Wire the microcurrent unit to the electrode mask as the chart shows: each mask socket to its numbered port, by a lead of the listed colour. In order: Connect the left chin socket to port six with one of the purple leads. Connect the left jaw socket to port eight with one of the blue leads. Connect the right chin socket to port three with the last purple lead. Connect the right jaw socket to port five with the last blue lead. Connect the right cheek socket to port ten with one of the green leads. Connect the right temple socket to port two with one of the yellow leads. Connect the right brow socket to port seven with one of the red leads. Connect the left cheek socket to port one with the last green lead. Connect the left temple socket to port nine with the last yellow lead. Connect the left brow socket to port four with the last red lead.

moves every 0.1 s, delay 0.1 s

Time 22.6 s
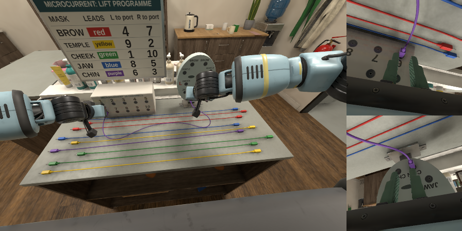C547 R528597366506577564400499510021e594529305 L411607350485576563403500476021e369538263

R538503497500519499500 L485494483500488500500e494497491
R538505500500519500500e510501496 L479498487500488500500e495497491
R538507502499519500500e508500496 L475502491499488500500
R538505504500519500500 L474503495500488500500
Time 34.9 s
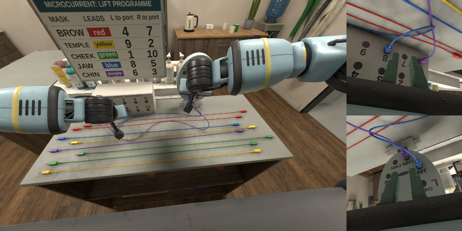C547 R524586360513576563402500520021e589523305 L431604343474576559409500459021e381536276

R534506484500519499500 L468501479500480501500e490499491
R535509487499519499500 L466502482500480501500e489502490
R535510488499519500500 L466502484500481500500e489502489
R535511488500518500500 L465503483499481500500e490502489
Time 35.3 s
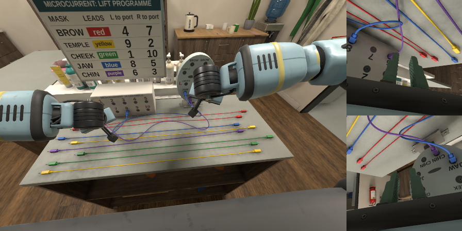C547 R539589353530576557411500546021e594524303 L416605334458576549424501434021e376536271

R535511489500519500500 L465503483499481500500e489503488
R535512489500519500500 L466503483500481500500e490503488
R534514488499519500500 L466504483500481500500
R533514488499518500500 L466503483500481500500
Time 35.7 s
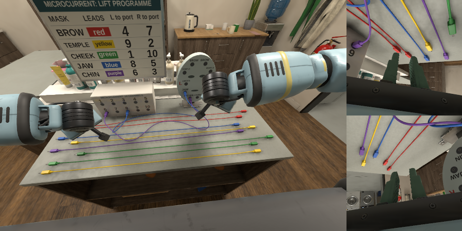C547 R554594349545576547428500569021e599527302 L401606327446577535446501416021e371538266

R532517489500518500500 L466505483499481500500
R531518489500519500500e509508497 L466505483499480500500
R530520489500519500500 L467506483500480501500
R528520489500518500500 L467506483500481501500e492502488
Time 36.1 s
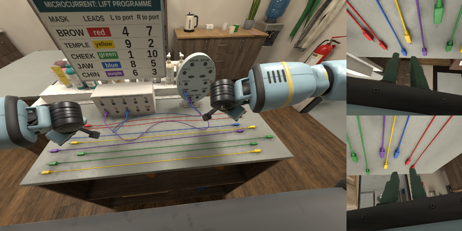C547 R568602344556576533450500587021e604531300 L386609319438577517473500404021e367540260

R527521489500518500500 L468506483500481500500e492501487
R524519490499519500500 L472505484500481500500
R520516492499518500500 L476505487500482500500
R515513494500516500500 L482504490500484500500
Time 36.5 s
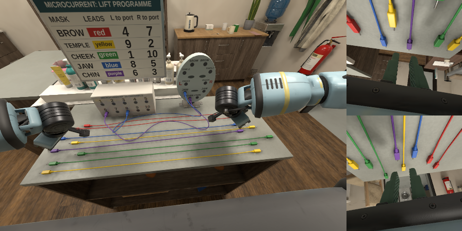C547 R578611340562577516475500597021e607537300 L374611313436577500501500400021e364542255

R510508495500512500500 L489503493500487500500
R505504497500507500500 L495501496499493500500
R501501499 L498500499
L500500500500500500500
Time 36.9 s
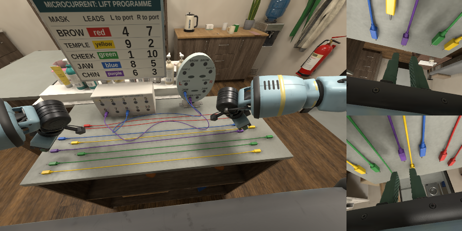C547 R581613338564576508488500599021e607539300 L371612311437577491513500401021e364543255

hold
R500502500 L500502500
R502511502500499500500 L497512502
R504521503500498500500 L495523504500501501500
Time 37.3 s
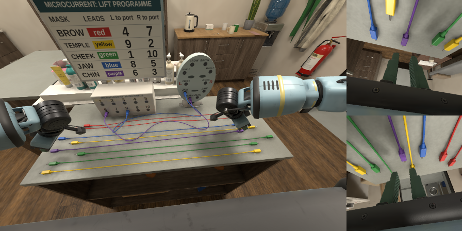C547 R581615339564577508487500599021e607540300 L370614311437577492513500401021e364544256

R503523502 L497524503e504507508
R501518501 L499519501
R500509500 L500510500
hold
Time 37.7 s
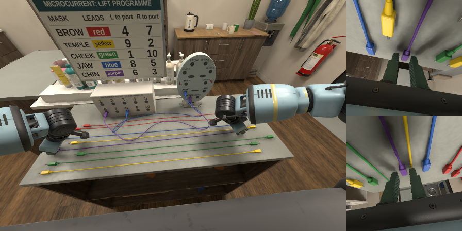C547 R582622339564576509486500599021e606543300 L369622311436576492513500401021e365546258

R500501500
R500501500500500500479 L500500500500500500479
hold
hold
